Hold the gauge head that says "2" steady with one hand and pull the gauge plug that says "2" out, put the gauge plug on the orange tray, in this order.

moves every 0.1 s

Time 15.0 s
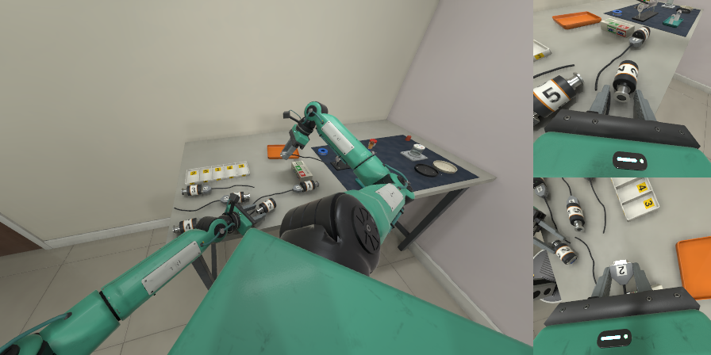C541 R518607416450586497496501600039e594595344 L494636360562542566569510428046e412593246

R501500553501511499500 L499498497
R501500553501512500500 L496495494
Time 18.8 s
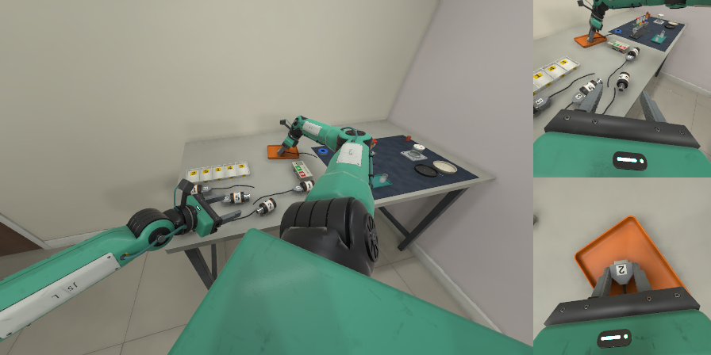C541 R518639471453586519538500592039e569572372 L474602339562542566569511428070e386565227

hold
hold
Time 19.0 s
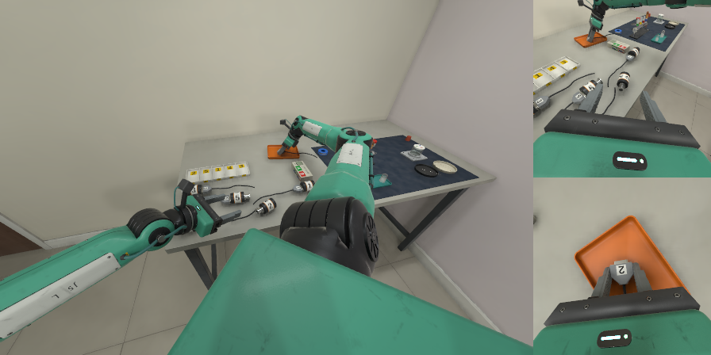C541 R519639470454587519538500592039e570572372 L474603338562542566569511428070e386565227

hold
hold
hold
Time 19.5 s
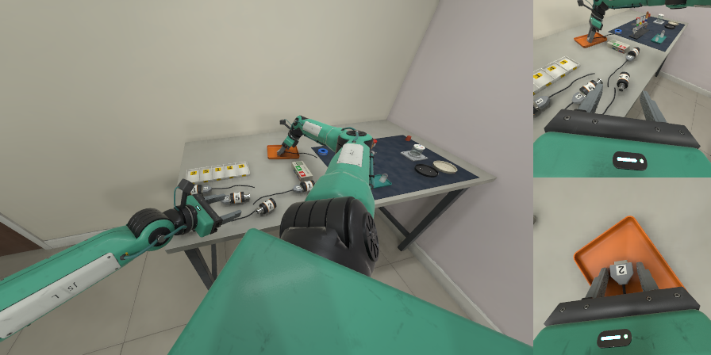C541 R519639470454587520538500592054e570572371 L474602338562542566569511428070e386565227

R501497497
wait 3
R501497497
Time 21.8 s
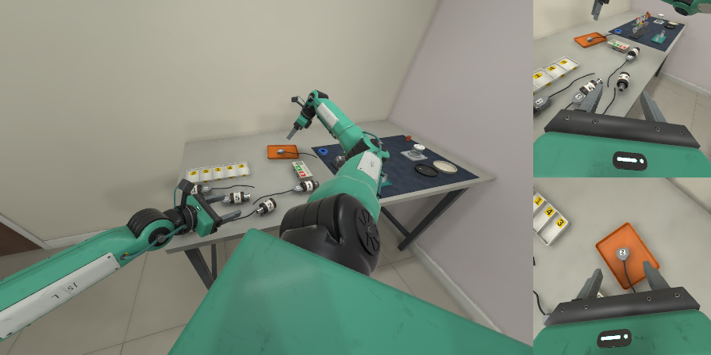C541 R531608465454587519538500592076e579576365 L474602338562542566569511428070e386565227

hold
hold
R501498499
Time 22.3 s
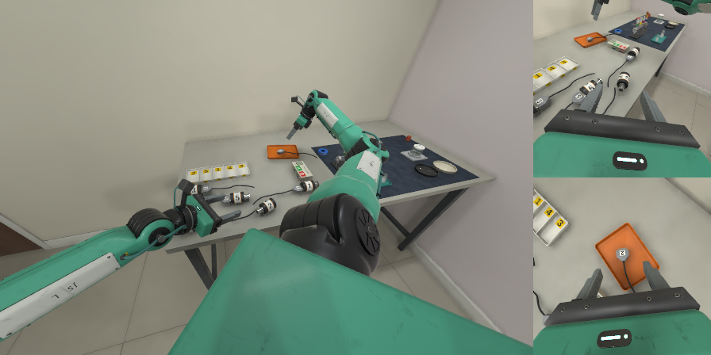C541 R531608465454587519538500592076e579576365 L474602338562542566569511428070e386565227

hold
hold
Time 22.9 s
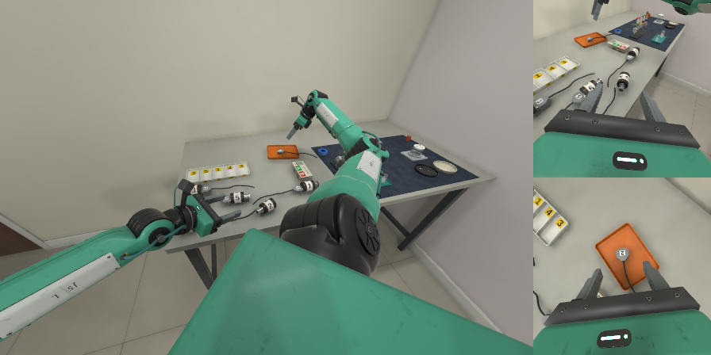C541 R531608465454587519538500592076e579576365 L474602338562542566569511428070e386565227

done
